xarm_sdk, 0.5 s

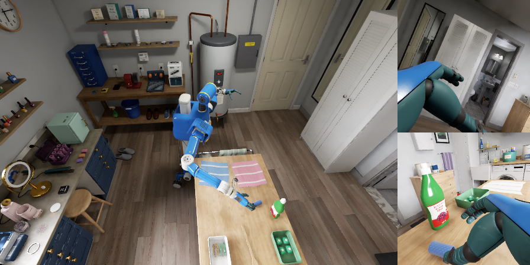R 514 -707 100, 69 36 -64, 53 -84 10, 71, tips 15 4 125, 21 90 125, 4 90 125. L 364 418 226, 66 -71 -24, -75 -58 -32, 96, tips 15 12 123, 21 -106 124, 4 -106 125. Base. Camera 267 -1284 1280, -14 70 -70, 98 18 -1
right.set_servo_cartesian([514.4, -706.8, 99.6, 170.7, -49.9, 39.4])
right.set_gripper_position(625)
right.move_thumb(15.3, 4.3, 124.6)
right.move_index(21.0, 89.8, 125.4)
right.move_middle(4.2, 89.9, 125.3)
left.set_servo_cartesian([364.0, 418.2, 226.0, -126.7, -66.3, -103.1])
left.set_gripper_position(850)
left.move_thumb(15.1, 11.9, 123.1)
left.move_index(21.2, -105.6, 124.3)
left.move_middle(4.1, -106.2, 125.3)
base.move(0.0, 0.0, 0.0)

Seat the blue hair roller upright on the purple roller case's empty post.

right.set_servo_cartesian([546.4, -692.8, 37.3, 170.7, -49.2, 38.5])
right.set_gripper_position(439)
right.move_thumb(15.9, 20.0, 123.7)
right.move_index(21.0, 76.9, 124.9)
right.move_middle(4.3, 81.1, 125.3)
left.set_servo_cartesian([364.1, 418.3, 226.0, -126.6, -66.3, -103.2])
base.move(0.0, 0.1, 0.0)
